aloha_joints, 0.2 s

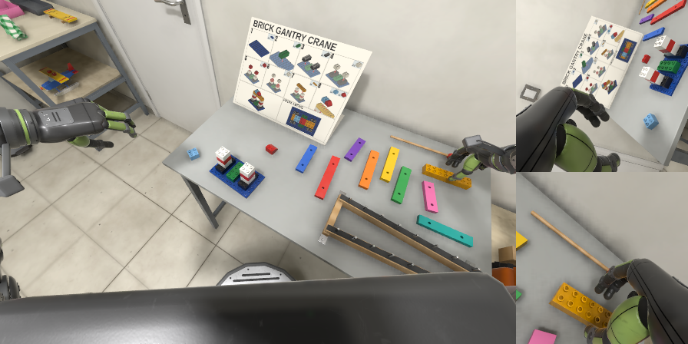R joints 90 95 -112 91 63 -37 44, 395 -618 846, 0 0 -100, 86 -52 -1, 43, tips 15 18 124, 24 76 125, 6 76 125, -10 40 66, -22 39 60. L joints 10 47 20 121 86 -82 -48, 427 305 1008, 46 -9 -88, -38 88 -29, 44, tips 15 -17 124, 24 -76 125, 6 -77 125, -10 -40 66, -21 -39 59. Torso joints 402. Base. Head -3 57. Camera 90 -5 1357, 54 -3 -84, -5 -100 0
[0.181, 0.826, 0.356, 2.103, 1.505, -1.428, -0.833, 0.46, 0.015, -0.017, 0.124, 0.024, -0.076, 0.125, 0.006, -0.077, 0.125, -0.010, -0.040, 0.066, -0.021, -0.039, 0.059, 1.570, 1.664, -1.956, 1.589, 1.101, -0.650, 0.764, 0.45, 0.015, 0.018, 0.124, 0.024, 0.076, 0.125, 0.006, 0.076, 0.125, -0.010, 0.040, 0.066, -0.022, 0.039, 0.060, 0.402, 0.000, 0.000, 0.000, -0.051, 0.999]

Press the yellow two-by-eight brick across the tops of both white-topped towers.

[0.181, 0.826, 0.356, 2.103, 1.505, -1.428, -0.833, 0.46, 0.015, -0.018, 0.124, 0.024, -0.076, 0.125, 0.006, -0.077, 0.125, -0.010, -0.040, 0.066, -0.021, -0.039, 0.059, 1.569, 1.663, -1.956, 1.595, 1.093, -0.652, 0.775, 0.45, 0.015, 0.017, 0.124, 0.024, 0.076, 0.125, 0.006, 0.076, 0.125, -0.010, 0.040, 0.066, -0.022, 0.039, 0.060, 0.402, 0.000, 0.000, 0.000, -0.049, 0.999]
